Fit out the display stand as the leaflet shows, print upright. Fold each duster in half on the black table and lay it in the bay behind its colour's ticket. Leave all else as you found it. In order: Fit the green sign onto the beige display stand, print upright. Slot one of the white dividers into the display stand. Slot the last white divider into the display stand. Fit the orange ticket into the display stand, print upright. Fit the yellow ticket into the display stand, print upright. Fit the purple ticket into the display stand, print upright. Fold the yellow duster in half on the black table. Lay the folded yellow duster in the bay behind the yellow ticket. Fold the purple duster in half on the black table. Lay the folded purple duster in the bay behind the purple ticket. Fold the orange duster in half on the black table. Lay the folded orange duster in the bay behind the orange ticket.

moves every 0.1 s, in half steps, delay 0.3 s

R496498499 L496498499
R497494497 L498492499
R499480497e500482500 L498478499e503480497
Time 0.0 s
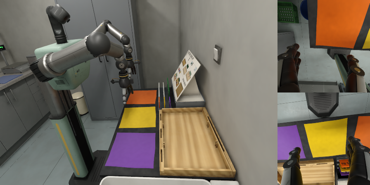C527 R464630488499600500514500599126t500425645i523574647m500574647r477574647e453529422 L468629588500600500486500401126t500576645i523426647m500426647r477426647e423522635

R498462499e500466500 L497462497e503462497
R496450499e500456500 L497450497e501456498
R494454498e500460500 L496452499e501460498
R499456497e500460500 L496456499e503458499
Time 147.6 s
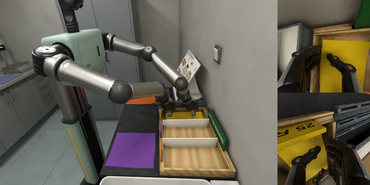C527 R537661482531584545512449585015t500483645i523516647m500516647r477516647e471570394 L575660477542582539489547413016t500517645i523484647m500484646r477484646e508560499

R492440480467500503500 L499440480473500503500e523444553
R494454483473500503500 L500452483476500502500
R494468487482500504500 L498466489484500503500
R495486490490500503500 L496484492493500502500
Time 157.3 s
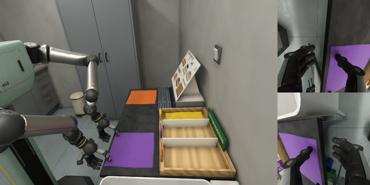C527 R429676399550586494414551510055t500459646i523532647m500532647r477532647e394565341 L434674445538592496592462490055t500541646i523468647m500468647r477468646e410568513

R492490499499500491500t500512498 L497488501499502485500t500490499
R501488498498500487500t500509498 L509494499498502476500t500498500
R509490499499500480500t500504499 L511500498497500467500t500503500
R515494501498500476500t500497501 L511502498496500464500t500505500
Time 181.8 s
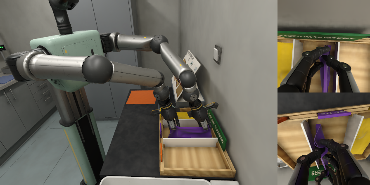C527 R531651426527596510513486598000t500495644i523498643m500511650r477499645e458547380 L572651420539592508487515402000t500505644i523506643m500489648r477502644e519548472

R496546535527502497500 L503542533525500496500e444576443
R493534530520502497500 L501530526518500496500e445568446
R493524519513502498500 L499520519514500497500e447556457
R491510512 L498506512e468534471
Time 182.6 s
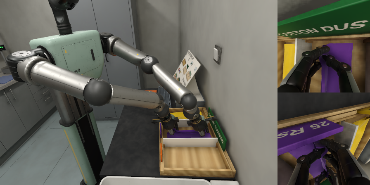C527 R532666438531588535515459590000t500495644i523498643m500511650r477499645e454562378 L574666431542584533486542410000t500505644i523506643m500489649r477501645e505567457

Rm500483493 L497498503500500500500t500489495
R492498504t500506496i500505502m500489495r500502500 Lt500495497i500494501m500509496r500498500
Rt500493499i500515503m500501496r500512501 L496496505t500507500i500484503m500499498r500487502
R494496504t500485500i500518502m500509497r500519501 L498494506t500516501i500475503m500492498r500481502
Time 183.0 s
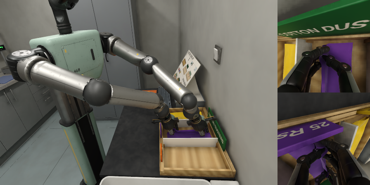C527 R532666438531588536515458590000t500495644i523498643m500511650r477499645e454562378 L574666431542584533486542410000t500505644i523506643m500489649r477501645e505568457

Rt500484501i500517502m500510498r500518501 L496494505t500517501i500480502m500491498r500482501
R497496501r500511501 Li500487501r500489500
R497496501t500494501m500504500 L494494504t500506500m500496500
R497496501i500502500r500501500
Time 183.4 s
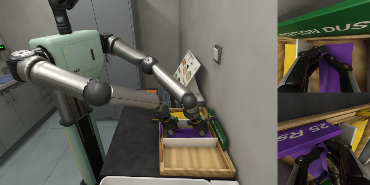C527 R532666439530588536515458590010t500487644i523512646m500514647r477513646e454562378 L575666432542584534486542410010t500513644i523489646m500485647r477487647e505567458

R497494501t500499500 L494492504t500502501
R497480501496498501500 L494480504496500501500
R497462497492498499500 L495462502491500501500
R498448495487498500500 L496446501489498502500
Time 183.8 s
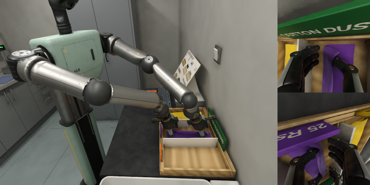C527 R532666439530588536515458590024t500479645i523520647m500520647r477520647e454562378 L574666432542584533486542410024t500521644i523480647m500480646r477480646e506566458

R497440490485498501500 L491440497487498502500t500499500
R495432485485496501500 L490432492483496500500
R494430481485496501500 L488430491483496500500
R497444486487496502500 L490444492487496502500
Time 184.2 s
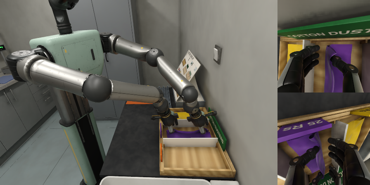C527 R532657438530591530514465593024t500478645i523520647m500520647r477520647e456554378 L574657432541587528487536408025t500523645i523480647m500480646r477480646e516555469

R497462490491498501500 L494462494491498501500
R498480495 L495480496
hold
R496498499
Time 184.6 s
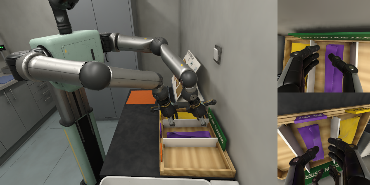C527 R531645434528593521511475596024t500478645i523520647m500520647r477520647e457544377 L572644429540590519489525404024t500522645i523480647m500480646r477480646e522546478

hold
hold
hold
L497498503
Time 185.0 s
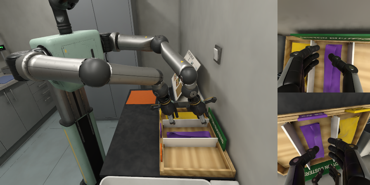C527 R531643434528594521511475596024t500478645i523520647m500520647r477520647e457543377 L572643429540590518489524404024t500522645i523480647m500480646r477480646e522546478

hold
hold
hold
R496514499496500501500t500497500i500503500m500503500r500503500 L492512497496500501500t500503500i500496500m500497500r500497500
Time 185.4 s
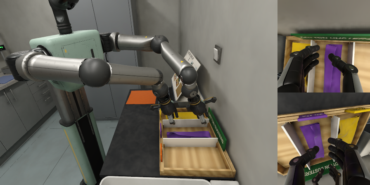C527 R531643434528594521511475596024t500478645i523520647m500520647r477520647e457543377 L572643429540590518489524404024t500522645i523480647m500480646r477480646e522546478

R496530499494502500500t500493500i500507500m500507500r500507500e509512522 L489528496491500501500t500507500i500493500m500493500r500493500
R498540499493502502500t500490500i500510500m500510500r500510500 L488538498489502502500t500510500i500490500m500490500r500490500
R498540499493502502500t500488500i500511500m500511500r500511500 L490540498489502502500t500512500i500489500m500489500r500489500
R496536499i500509500m500508500r500509500 L492536497491502501500i500491500m500492500r500492500
R496534499496500499500m500505500 L492534497m500495500r500495500
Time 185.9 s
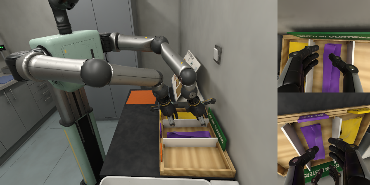C527 R531647434528594518512478597029t500476645i523523647m500523647r477523647e458544379 L571646429540591515489521403029t500524645i523477647m500477646r477477646e522547480

R497530497 L492530497498500499500
R494530498 L494530498
R498528499 L497528501
R497528501 L497528501
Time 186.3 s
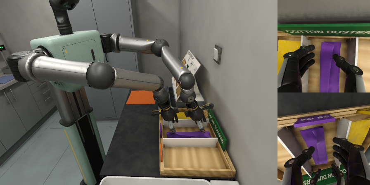C527 R531656434528595514512482598051t500465645i523534647m500534647r477534647e459551384 L570656428539592509487515402051t500535645i523466647m500466646r477466646e523553482

R497526501 L497526501
R496522499 L496522501
R496512499 L496510499
R496502499
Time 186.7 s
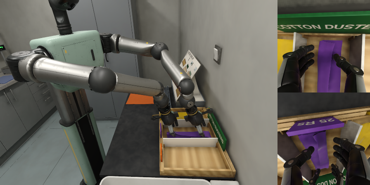C527 R531663433528595514512482598052t500464645i523534647m500534647r477534647e459555386 L570663428539592509488515402052t500535645i523466647m500466646r477466646e521557481

hold
L496498501
hold
hold
